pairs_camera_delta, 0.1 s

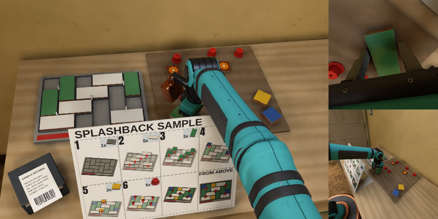R 88 33 1033, -7 59 80, -59 63 -51, 57. Base. Camera 884, 6 -59 -81

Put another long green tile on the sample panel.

position x=+0 y=-1 z=+1 grip=-17 | base forward=+0 left=+0 turn_left=+0.0
